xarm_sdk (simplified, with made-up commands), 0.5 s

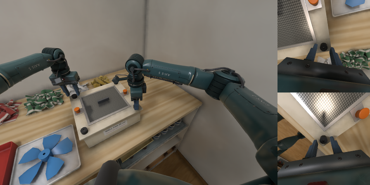R 482 -89 139, 0 0 -100, 99 -13 0, 42. L 630 229 142, 0 1 -100, 9 100 1, 42. Base. Camera 112 -19 531, 74 -17 -65, -22 -98 0
right.set_servo_cartesian([481.5, -88.7, 139.4, -179.9, -0.1, 82.6])
right.set_gripper_position(323)
left.set_servo_cartesian([629.7, 228.6, 142.0, 179.6, 0.1, 175.0])
left.set_gripper_position(322)
base.move(0.0, 0.0, 0.0)

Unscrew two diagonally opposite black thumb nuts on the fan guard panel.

right.set_servo_cartesian([481.5, -88.4, 129.7, -179.9, -0.1, 82.6])
right.set_gripper_position(2)
left.set_servo_cartesian([629.3, 228.8, 133.4, 179.6, 0.1, 175.0])
left.set_gripper_position(8)
base.move(-0.2, -0.3, 0.0)
